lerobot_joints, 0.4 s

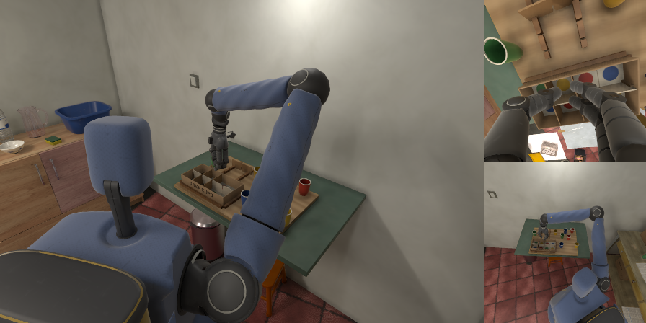R joints 134 15 -124 98 -56 37 -49, 770 24 129, 4 9 -100, -72 -69 -9, 14, tips 0 -19 176, 15 17 178, -15 18 178. Torso joints 523. Camera -330 -344 803, 85 19 -49, 23 -97 2
{"j1.pos": 133.7, "j2.pos": 14.8, "j3.pos": -123.9, "j4.pos": 98.4, "j5.pos": -56.4, "j6.pos": 37.0, "j7.pos": -49.3, "grip.pos": 9, "thumb_x.pos": 0.0, "thumb_y.pos": -18.5, "thumb_z.pos": 176.1, "index_x.pos": 15.2, "index_y.pos": 17.3, "index_z.pos": 178.1, "middle_x.pos": -15.2, "middle_y.pos": 17.7, "middle_z.pos": 178.4, "t1.pos": 523.4}

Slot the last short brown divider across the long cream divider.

{"j1.pos": 131.6, "j2.pos": 14.6, "j3.pos": -123.9, "j4.pos": 92.9, "j5.pos": -60.6, "j6.pos": 38.3, "j7.pos": -38.2, "grip.pos": 9, "thumb_x.pos": 0.0, "thumb_y.pos": -17.9, "thumb_z.pos": 176.1, "index_x.pos": 15.2, "index_y.pos": 17.2, "index_z.pos": 178.3, "middle_x.pos": -15.2, "middle_y.pos": 17.3, "middle_z.pos": 178.3, "t1.pos": 523.4}
